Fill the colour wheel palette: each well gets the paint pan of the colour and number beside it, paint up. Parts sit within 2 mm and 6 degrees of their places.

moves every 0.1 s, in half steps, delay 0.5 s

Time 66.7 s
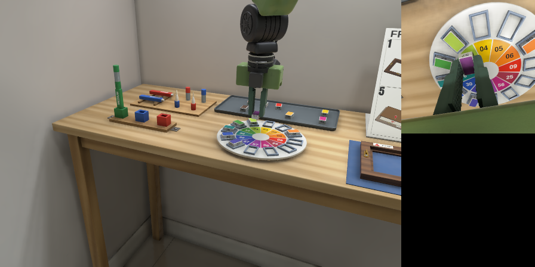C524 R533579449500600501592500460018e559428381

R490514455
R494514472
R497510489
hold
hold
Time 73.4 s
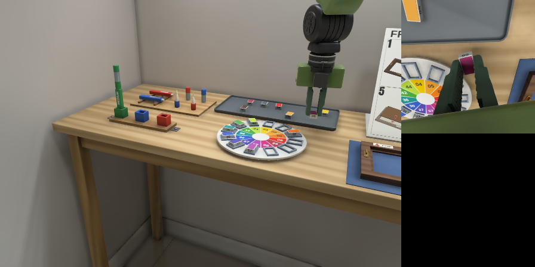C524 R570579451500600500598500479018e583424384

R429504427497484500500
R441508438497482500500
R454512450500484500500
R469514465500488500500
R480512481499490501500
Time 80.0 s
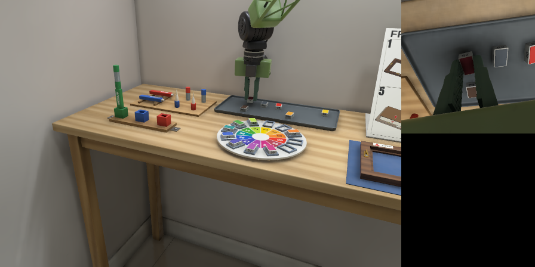C524 R538585507500600500596500470018e564468409

R512496398499474499500
R512496398497474500500
R512500398497474500500
R513500399499474499500
R512500398500474500500
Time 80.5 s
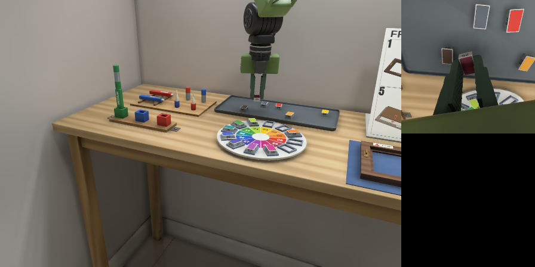C524 R540579488500600501600500493018e565450399

R512500398500474500500
R512500398499474499500
R510498399499474499500
R512502401497474500500
R513504405497474500500
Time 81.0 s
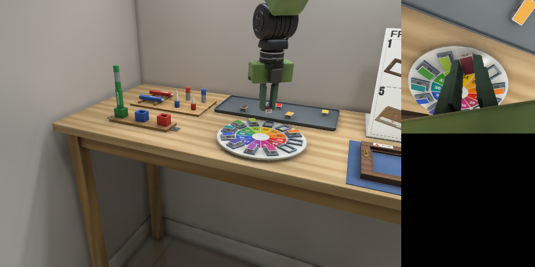C524 R543579461500600500598500518018e565432387

R511508419500474500500
R506510436500474500500
R505514457499478499500
R502514474499486499500
R501508487500492500500
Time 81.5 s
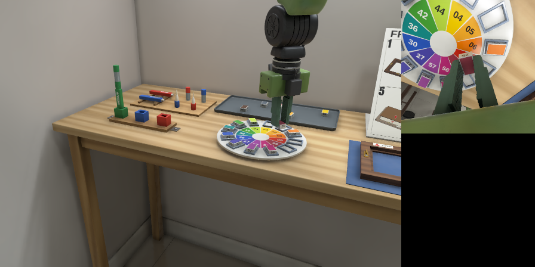C524 R546579433500600500591500541018e565419375

hold
hold
hold
hold
R500510500
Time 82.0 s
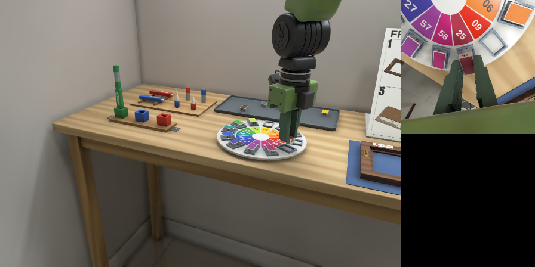C524 R547582420500600500582500557018e564416371

R500518500
R501520501
R500516500
R500512500
R500508500500502500510
R500504500500502500509
hold
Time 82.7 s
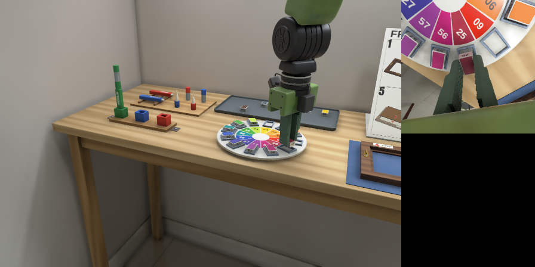C524 R547584420500600500581500558018e563417372

hold
R500498500
R500490500500504500500
R500480503499510501507
R502472513499518501500
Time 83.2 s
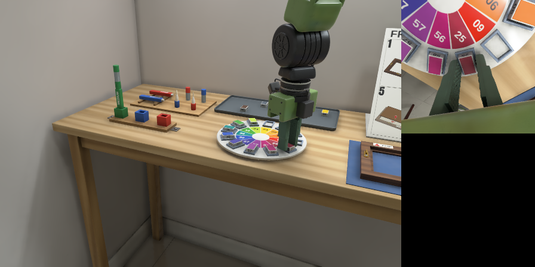C524 R547587420500600500582500557028e563419374

R505472530500524500500
R508478558500526500500
R513484585500528500500
R517490599500528500500
R514494602500526500500
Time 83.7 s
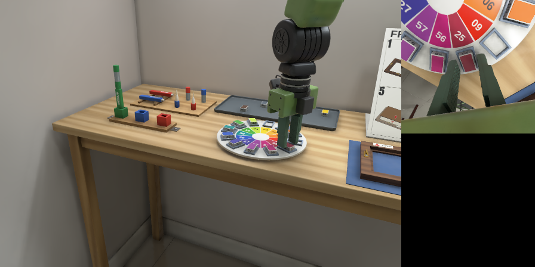C524 R547584421500600500585500553032e563417373

R514496604500526500500
R517500604501528499500
R515500603503528500500
R514502602501528501500
R515502603500528500500
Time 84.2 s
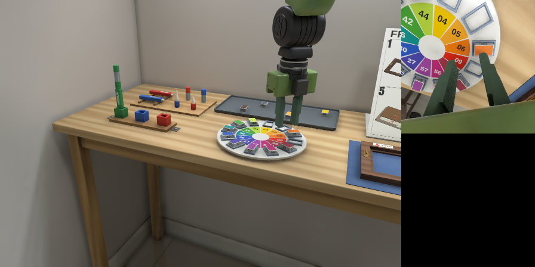C524 R550579440500600500595500531034e568420377

R515502603501526499500
R515502600503526500500
R515502597501528501500
R512506583500528500500
R509508566501526499500
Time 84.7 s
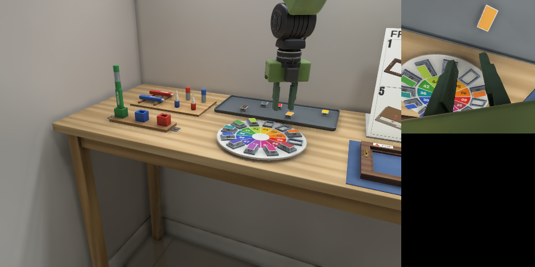C524 R555579468500600499600500505034e573431388

R505508544503520500500
R503508525501516501500
R503506511
hold
hold
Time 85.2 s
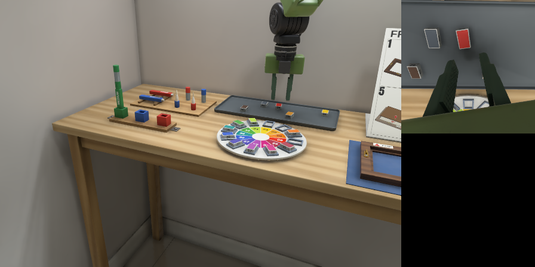C524 R559580492500600499598500480034e576447400

hold
R500512500
R500522500
R500530500
R500528500
R500522500
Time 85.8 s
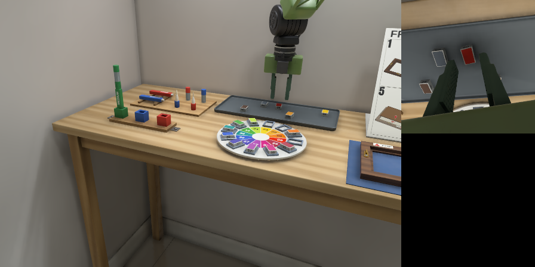C524 R559581497500600500596500471034e577452403

R501516499
hold
R500502500
R500500500500500500478
hold
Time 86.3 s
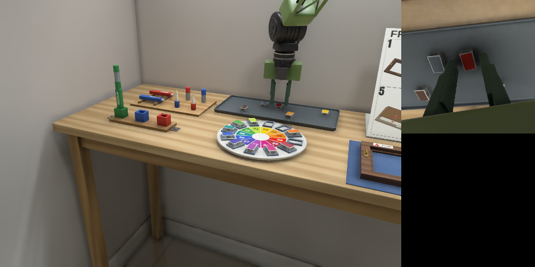C524 R559587497500600500596500471034e577456405

hold
hold
R500498500
R500488500500494500500
R499476499500486500500
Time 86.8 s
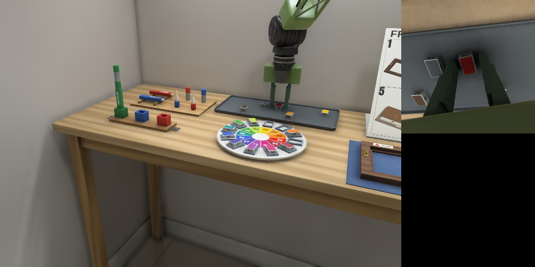C524 R560589497500600500596500471030e577457406

R498466490500476500500
R498466476500466500500
R497470453500462500500
R496478435500460500500
R494484425500460500500
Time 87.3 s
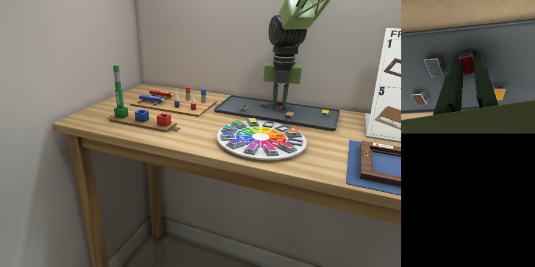C524 R560588497500600500596500473018e577456405

R495490421499462499500
R495496421499462499500
R495498421500462500500
R495500421500462500500
R494500420499462499500
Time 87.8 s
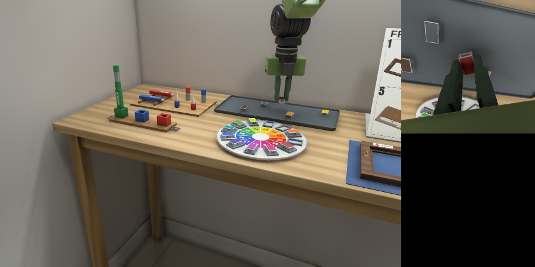C524 R559580488500600500600500503018e576445399

R494500420499460499500
R495500421497460500500
R495498421499462501500
R495500421500462500500
R495500421500462500500
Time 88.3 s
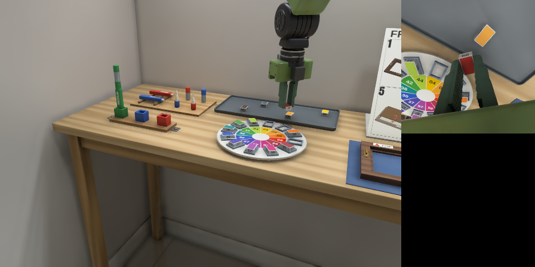C524 R557579467500600501593500537018e574432389

R495504427499462499500
R496508438499462499500
R496512449500462500500
R496514466499470501500
R500514480497478500500
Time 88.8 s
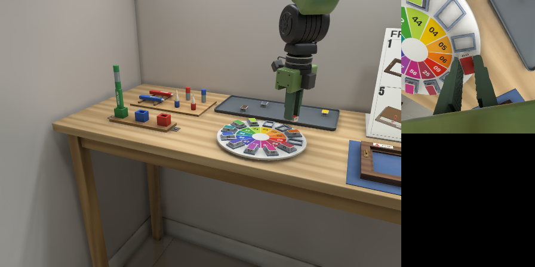C524 R556579445500600501573500568018e572422380

R500510492499488499500
hold
hold
hold
R500508500
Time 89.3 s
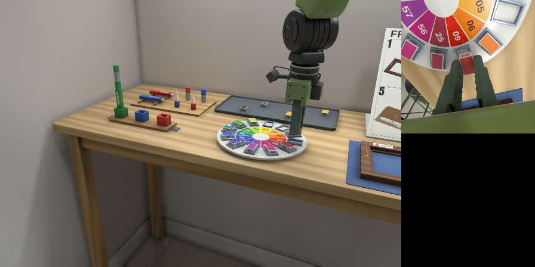C524 R554581430500600501547500588018e570417375

R500516500
R500520500
R501516501
R501510501
R500508500500500500510
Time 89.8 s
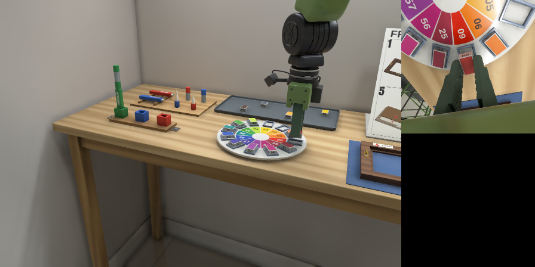C524 R554582429500600500542500591018e569418375

hold
hold
hold
R500498500
R500490500500506500500
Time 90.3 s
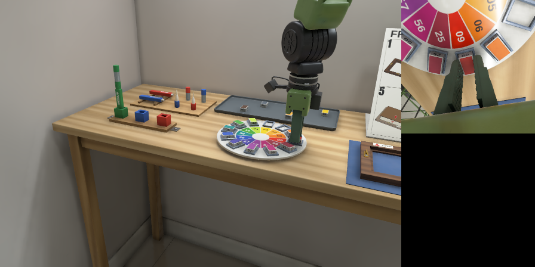C524 R554587429500600500542500591018e569421378

R500480503500514500506
R502474507501526501500
R502472513500534500500
R505476524500538500500
R505482535500538500500
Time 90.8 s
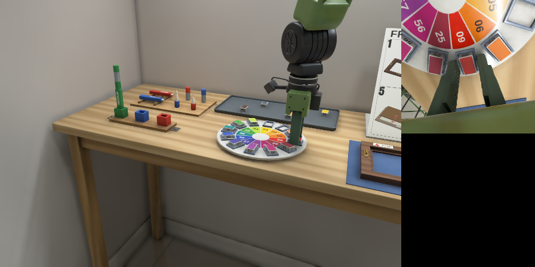C524 R554587429501600500542500591028e569421378

R508490544500538500500
R507494545500538500500
R507498545500538500500
R507498545500538500500
R508500544500538500500
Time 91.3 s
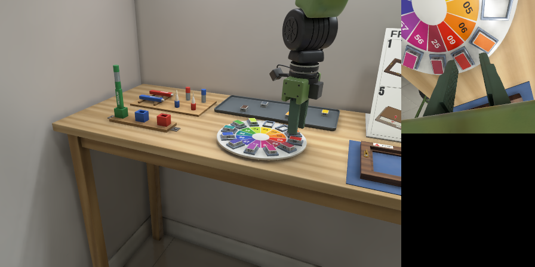C524 R555580433500600500565500576034e570418375

R510502545500538500500
R507500545500538500500
R507500545501538501500
R508500544501538501500
R508500546500538500500
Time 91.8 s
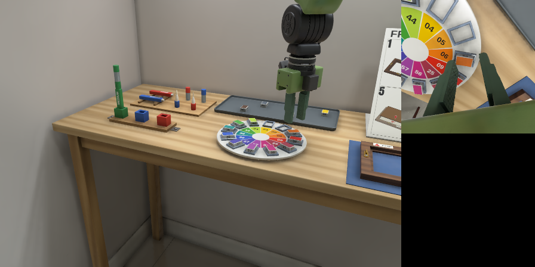C524 R557579445500600500588500548034e573421379

R507500545500538500500
R507500545501538499500
R508500544501538499500
R507502545500538500500
R508502544500538500500
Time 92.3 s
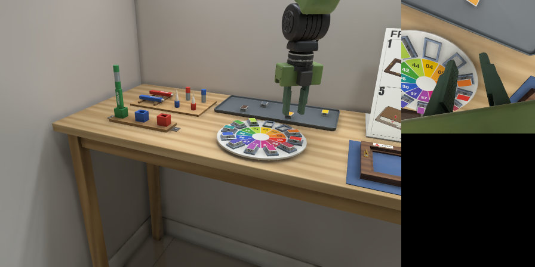C524 R559579457500600500599500514034e575426384

R507502542501538501500
R507506537501538501500
R506508528500536500500
R503508520500530500500
R502506513500522500500
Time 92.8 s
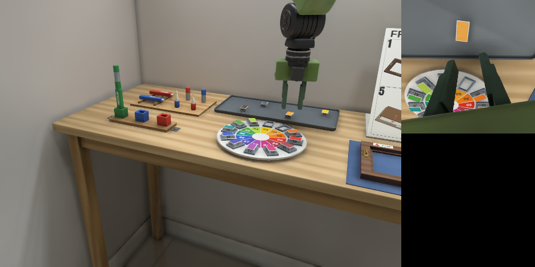C524 R562579469500600499598500479034e577432390

R502506504500512500500
hold
R500500500
hold
hold
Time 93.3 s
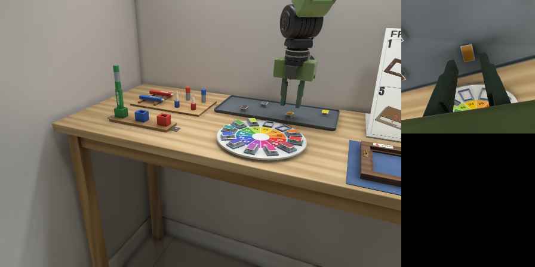C524 R563580477500600500586500449034e578437394

hold
R500512500
R501524499
R501530499
R500528500
R499522499
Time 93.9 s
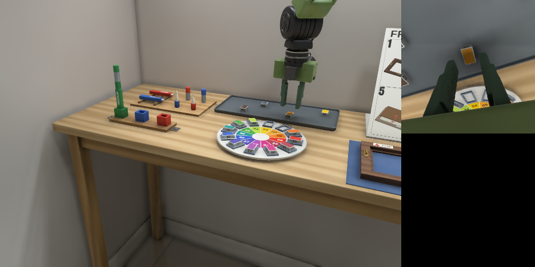C524 R563581477500600500585500447034e578438395

R499516499
hold
hold
R500500500500500500479
hold
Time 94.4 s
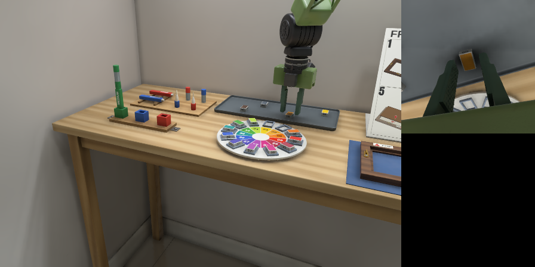C524 R563587477500600500585500447034e578441397

hold
hold
R500498500
R500488500500504500500
R501476499500508500500
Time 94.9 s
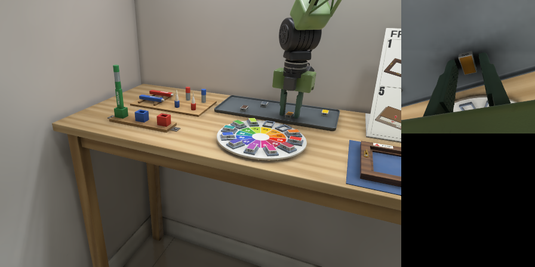C524 R563589477500600500585500447030e578443397

R497468489500514500500
R490466476500518500500
R481470454500520500500
R474478434500522500500
R468486423500522500500
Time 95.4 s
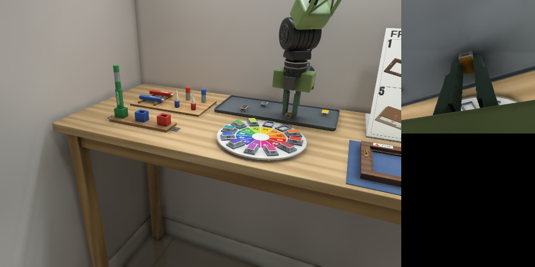C524 R563588477500600500584500446018e578442397

R468494423499522499500
R474504434499522499500
R480512448500520500500
R486514465499516501500
R491512480499512501500
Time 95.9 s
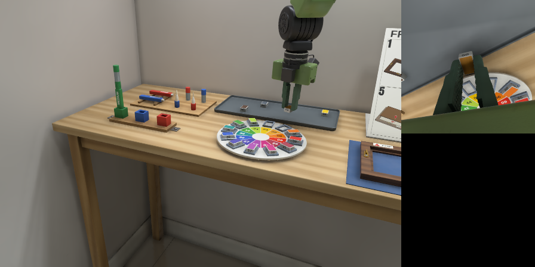C524 R559580468500600500574500433018e576433390

R497508492
R498504496500502500500
R500500500
hold
hold
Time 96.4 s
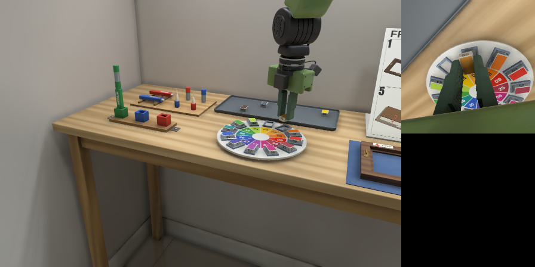C524 R553581452500600500560500420018e571426384

hold
R499508499
R499516499
R497520500
R500516500
R500512500
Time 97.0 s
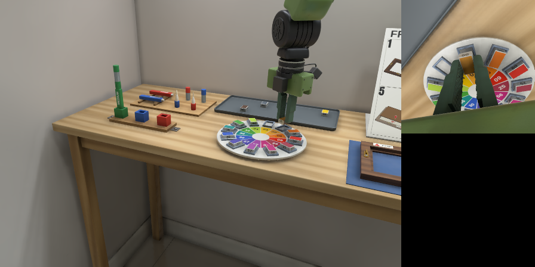C524 R552582451500600500558500418018e570427384

R500508500500500500510
hold
hold
hold
hold
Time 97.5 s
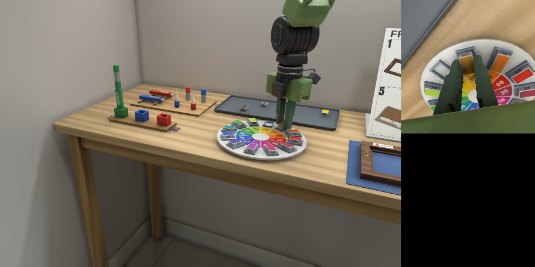C524 R552586451500600500558500419018e570429385

R500490500500498500500
R501480501500492500506
R510472507500486500500
R523472516500484500500
R542476534500482500500
R561482549500480500500
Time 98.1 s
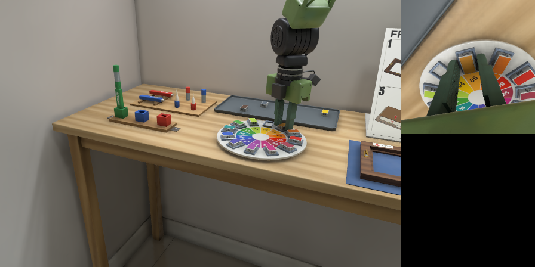C524 R552587451500600500558500419028e569429386

R571490556500480500500
R575492558500480500500
R574496559501480499500
R574502559500482500500
R572504558500482500500
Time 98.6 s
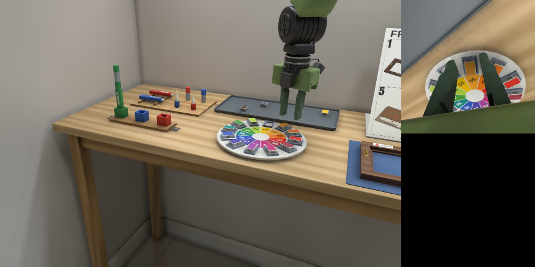C524 R559580456500600500569500427034e574427384

R571504556500480500500
R559504548501480499500
R548508537501482499500
R530508523501486499500
R519508515500488500500
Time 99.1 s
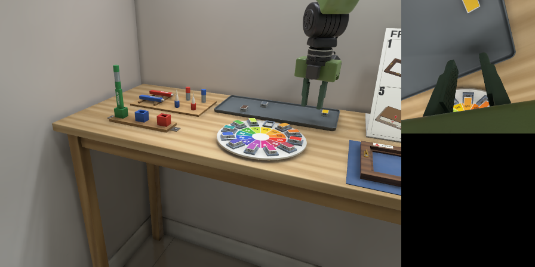C524 R578579471499600499581500441034e587432391

R509506508
R503504503
hold
hold
R499512499
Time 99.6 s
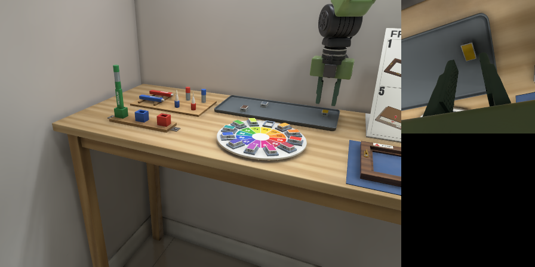C524 R591580481500600500589500455034e596438396

R500524497
R499530499
R500528500
R500522500
R500516500
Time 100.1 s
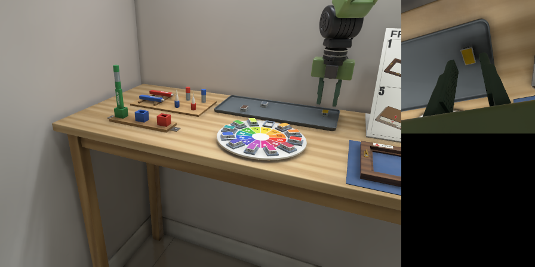C524 R592581482500600500590500456034e597439397

hold
R500502500
R500500500500500500478
R500500500
hold
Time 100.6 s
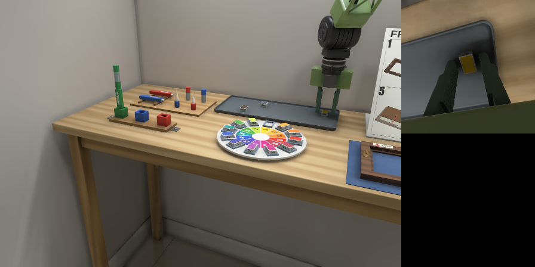C524 R592588481500600500590500456034e596443400

hold
hold
hold
R500498500
R500488500
R499476499
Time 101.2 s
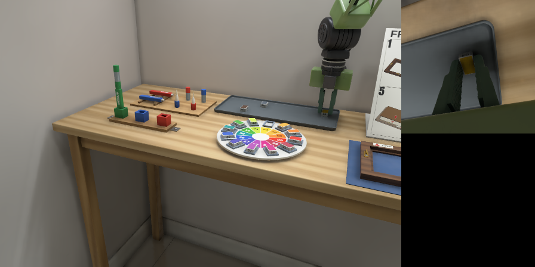C524 R592589481500600500590500456018e596443400

R489468495
R474466486
R447470474
R427476464500498500500
R413486458
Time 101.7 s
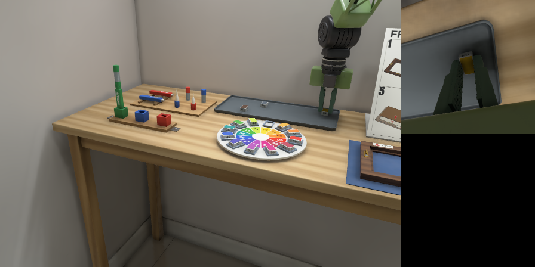C524 R592587481500600500590500456018e596443400

R410490455
R408496454
R410500455
R411502457
R414504457500498500500
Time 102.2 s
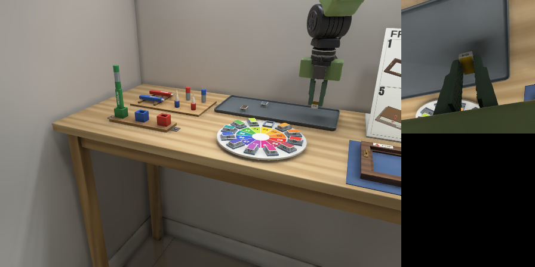C524 R579580475500600500590500457018e590436394

R427508464
R444512472
R463514481
R476514488
hold
